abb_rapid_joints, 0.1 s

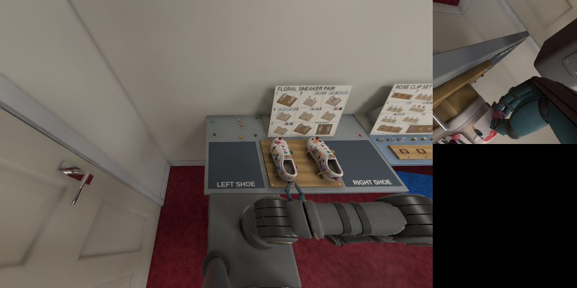R joints 92 59 -3 118 51 93 87, 222 -192 883, 100 -2 4, 2 100 -7, 11, tips 12 27 105, 19 50 105, 5 50 105. Torso joints 577. Base. Head 0 56. Camera 10 158 1537, 56 0 -83, 0 -100 0
MoveAbsJ [92.1,58.9,-2.8,117.5,50.5,93.4,86.6], vmax, fine, tool0;
g_MoveTo 10.6;
Set_thumb [12.3,26.7,104.5];
Set_index [19.4,49.8,105.0];
Set_middle [5.3,49.9,105.2];
Set_torso [576.5];
Set_base [0.0,0.0,0.0];
Set_head [0.0,56.0];

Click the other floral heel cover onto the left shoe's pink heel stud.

MoveAbsJ [91.5,58.1,-1.5,118.6,52.6,91.6,85.2], vmax, fine, tool0;
g_MoveTo 0.0;
Set_thumb [11.9,39.8,100.5];
Set_index [19.1,44.5,103.2];
Set_middle [4.9,42.2,101.5];
Set_base [-0.1,0.0,0.0];
